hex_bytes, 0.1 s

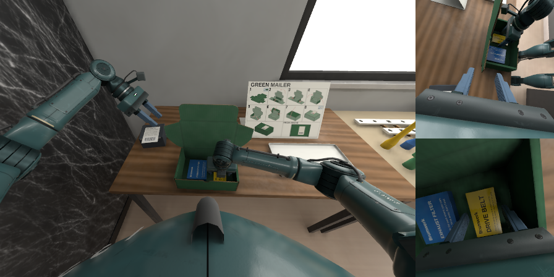R 54 546 329, 1 97 24, 100 0 -6, 71. L -201 327 432, 60 80 -6, -6 -3 -100, 46. Base. Head 0 45. Camera 565, 0 71 71, 100 0 0

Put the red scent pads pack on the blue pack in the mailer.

84F7E46E78008008005A0800800800800800800957800800800800800
